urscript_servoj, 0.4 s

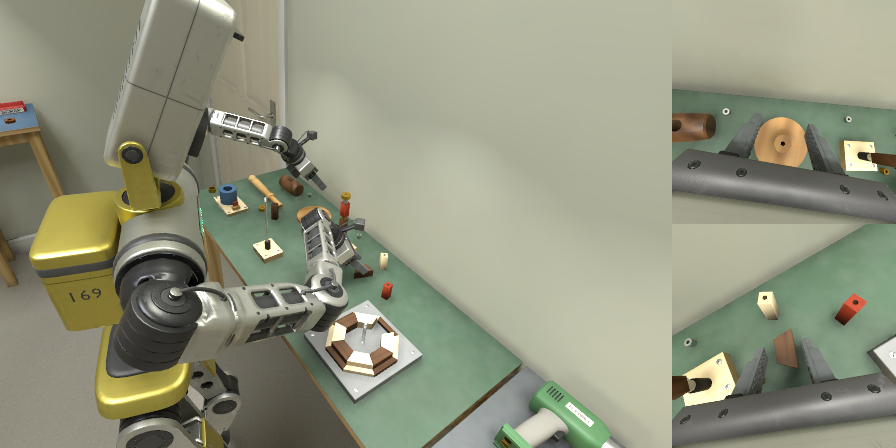R joints 62 -15 -88 64 -159 82 85, 506 146 44, 64 -3 -77, -4 -100 1, 46. L joints 74 89 -86 109 -118 48 41, 471 462 135, 60 10 -79, 17 -99 0, 58. Torso joints 460. Base. Camera 134 -601 780, 29 75 -59, 95 -32 7
servoj([1.0800, -0.2603, -1.5274, 1.1100, -2.7677, 1.4275, 1.4841]) # right
rq_move(149) # right
servoj([1.2949, 1.5547, -1.5036, 1.9018, -2.0665, 0.8350, 0.7203]) # left
rq_move(121) # left
set_torso([0.460])
set_base([0.000, 0.000, 0.0000])

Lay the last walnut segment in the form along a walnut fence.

servoj([1.0946, -0.2646, -1.5593, 1.0784, -2.7362, 1.3921, 1.5086]) # right
servoj([1.2958, 1.5551, -1.5030, 1.9021, -2.0655, 0.8362, 0.7196]) # left
set_base([0.000, 0.000, -0.0001])
